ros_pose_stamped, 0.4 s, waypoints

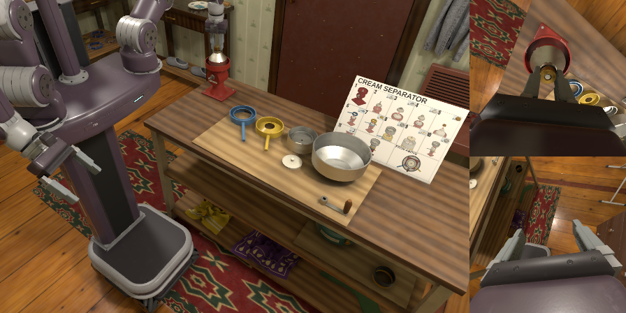R 268 -252 310, 64 24 -73, 35 -94 0, 94. L -7 694 259, 1 1 -100, 94 33 1, 30. Base. Camera 901 -514 933, -41 61 -68, 83 56 1
right_pose: {position: {x: 0.2678, y: -0.2518, z: 0.3098}, orientation: {x: -0.915, y: -0.167, z: -0.361, w: 0.066}}
right_gripper: {position: 0.0940}
left_pose: {position: {x: -0.0073, y: 0.6942, z: 0.2587}, orientation: {x: -0.577, y: -0.817, z: -0.007, w: 0.001}}
left_gripper: {position: 0.0300}
base: {forward: 0.0000, left: 0.0000, turn_left: 0.000}

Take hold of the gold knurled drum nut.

right_pose: {position: {x: 0.2675, y: -0.2520, z: 0.3098}, orientation: {x: -0.915, y: -0.167, z: -0.361, w: 0.065}}
left_pose: {position: {x: -0.0072, y: 0.6943, z: 0.2588}, orientation: {x: -0.553, y: -0.833, z: -0.007, w: 0.002}}
left_gripper: {position: 0.0450}
